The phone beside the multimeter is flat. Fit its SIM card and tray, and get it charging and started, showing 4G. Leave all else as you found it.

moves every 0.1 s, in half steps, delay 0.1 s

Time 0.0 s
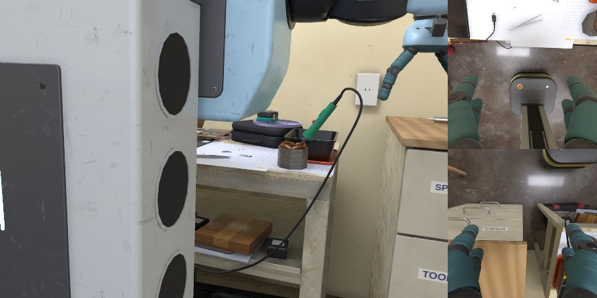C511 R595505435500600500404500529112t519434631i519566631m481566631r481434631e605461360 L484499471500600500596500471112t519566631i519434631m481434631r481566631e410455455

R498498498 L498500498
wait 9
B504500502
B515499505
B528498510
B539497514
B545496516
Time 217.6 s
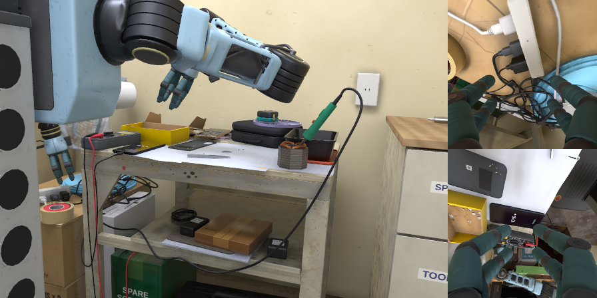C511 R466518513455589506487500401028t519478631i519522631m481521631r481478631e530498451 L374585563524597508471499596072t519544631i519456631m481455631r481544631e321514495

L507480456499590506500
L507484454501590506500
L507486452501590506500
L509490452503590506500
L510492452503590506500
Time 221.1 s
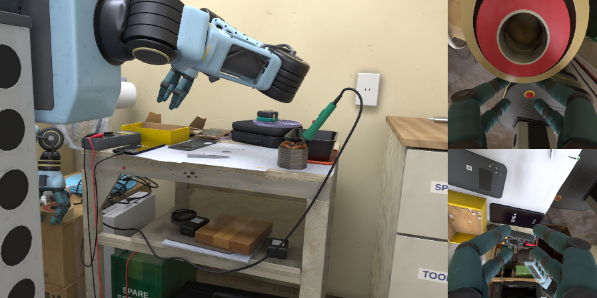C511 R466518513455589506487500401028t519478631i519522631m481521631r481478631e530498451 L383602506501597475600500504034t519525631i519475631m481475631r481525631e319519489

hold
L499498508
L501498516
L500498522
L500500522
L498500523
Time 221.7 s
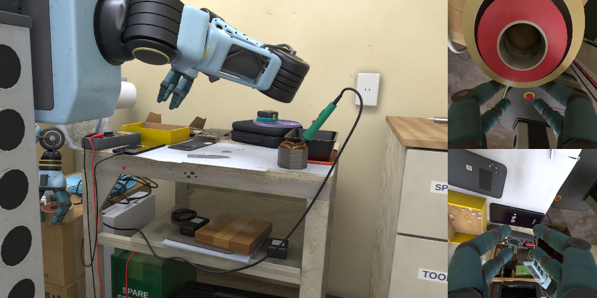C511 R466518513455589506487500401028t519478631i519522631m481521631r481478631e530498451 L383602508501597476600500504034t519525631i519475631m481475631r481525631e320519490

L500498522
L500498524
L500498524
L500500524
L500498522
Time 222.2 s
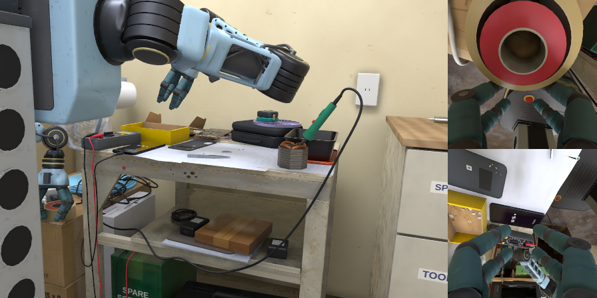C511 R466518513455589506487500401028t519478631i519522631m481521631r481478631e530498451 L383602513501597475600500504034t519525631i519475631m481475631r481525631e321519491

hold
L499498506
hold
hold
Rt500505500i500496500m500496500r500504500 L499498496t500506500i500494500m500494500r500506500
L499494494t500515500i500484500m500484500r500516500
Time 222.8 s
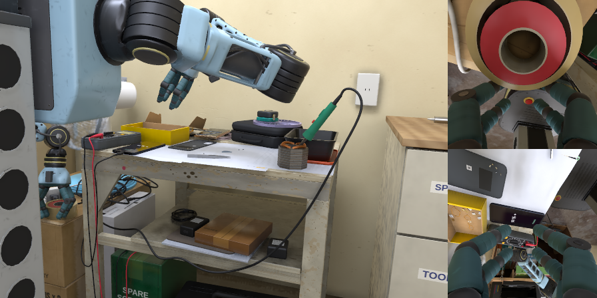C511 R466518513455589506487500401028t519478631i519522631m481521631r481478631e530498451 L383602516501597476600500504034t519525631i519475631m481475631r481525631e322519492

Ri500496500r500504500 L499482492i500485500
Rt500505500i500496500m500496500r500504500 L497466494
Rt500505500i500496500m500496500r500504500 L492438499
Ri500496500m500496500r500504500 L486414502502500500500
Rt500505500i500496500m500496500r500504500 L485394506504502499500
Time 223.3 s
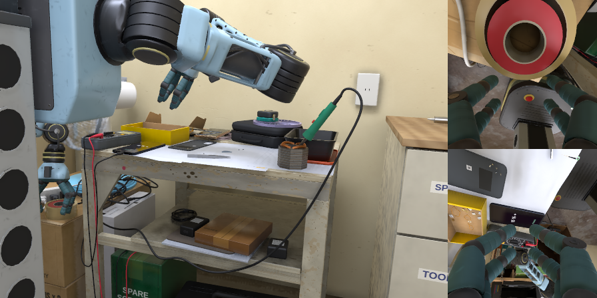C511 R466518513455589506487500401015t519485631i519516631m481516631r481484631e530498451 L382597515501597476600500504063t519540631i519460631m481461631r481540631e320517492

Ri500496500m500496500r500504500 L487382508506504499500
Ri500496500m500496500r500504500 L491376509508504501500
Rt500506498i500491497m500491497r500509497 L496374511510506500500
Rt500500501i500498500m500498500r500502500 L498372512512506500500
R500500498t500507497i500490496m500490496r500510496 L500372510512508500500
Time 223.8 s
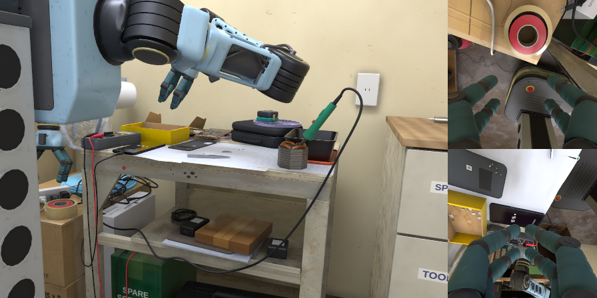C511 R466518513455589506487500401003t519491631i519510630m481510630r481490630e530498451 L380572517501598481600499502064t519540631i519460631m481460631r481540631e313507492

R498510498t500497501i500502502m500502502r500498502 L500372510512508500500
R496522501 L504374510512508500500
R494532501t500497501 L517378505512510500500
R494534501 L536382498510512500500e528478538
R494536501i500501500m500501500r500499500 L559392490508514501500e549480555
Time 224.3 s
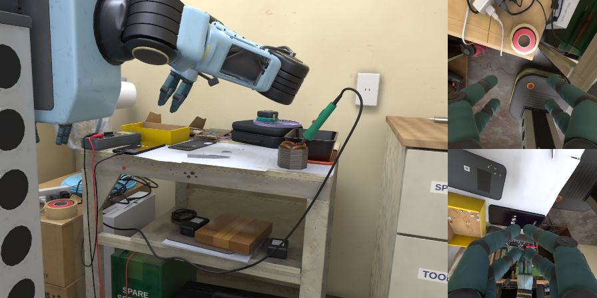C511 R466521513455589506487500401003t519490631i519509631m481509631r481491631e530499450 L380546520500600491600499496064t519540631i519460631m481460631r481540631e311499493

R494538501 L578404481506518501500e565468566
R494538501 L594420477504520499500e582458572
R494536501 L605436471502522500500e590440571
R494536501 L612458466498522500500e593436564
R492536501 L616478463496522501500e606446556
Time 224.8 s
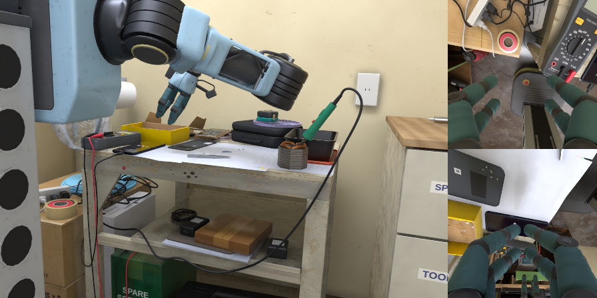C511 R464529514455589506487500401004t519490631i519510631m481510631r481490631e530502449 L397526517499600496599500483064t519540631i519460631m481460631r481540631e324491507

R492536501 L618494463494520501500e617468546
R490536502 L619502461494520501500e621474537
R490534502e496506501 L621510458492518501500e620478527
R488534502e494508503 L617520459490516502500e618488517
R486532504 L603538463488512502500
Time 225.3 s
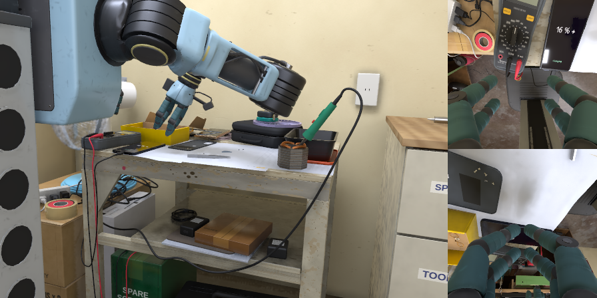C511 R462537514455589506487500401004t519490631i519510631m481510631r481490631e529505449 L422525509496600492595501468064t519540631i519460631m481460631r481540631e349483517

R485534505 L582556471488510502500
R483532505 L551564480490506500500
R483528505 L525560490492504499500
R486518502 L507542495
hold
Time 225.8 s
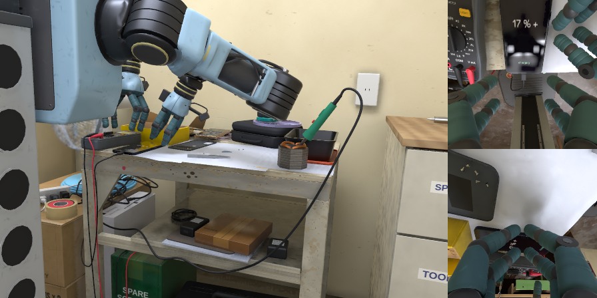C511 R459544516454589506487500401004t519490631i519510631m481510631r481490631e527508450 L438535503493599485592501461064t519540631i519460631m481460631r481540631e365486517

hold
hold
hold
R498502500 L500522500
R494504501 L498542500
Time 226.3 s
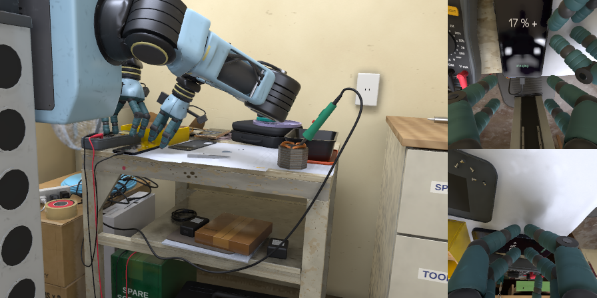C511 R459545516455589506487500401004t519490631i519510631m481510631r481490631e527508450 L438538503493598484592500461064t519540631i519460631m481460631r481540631e365488517

R492506503 L498554500
R490508504 L498550498
R490508502 L500536498
R488506502 L500522498
R488504502m500501500 L500514500t500501500
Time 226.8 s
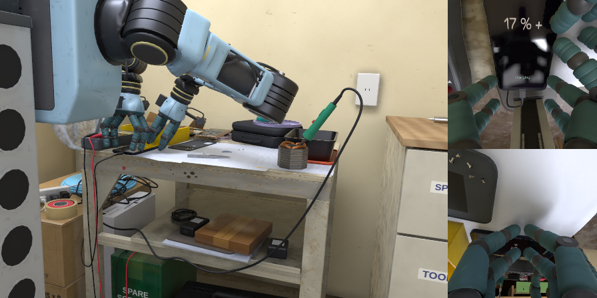C511 R457547517454589506487500401004t519490631i519510631m481509631r481490631e526509451 L438547503493598484592500461064t519540631i519460631m481460631r481540631e365492517

R486504502 L500510500
R486504502500502498500m500502500 L500512500
R485502505 L500514500
R485502505m500503501 Lt499502499
R486502502 Li500503501
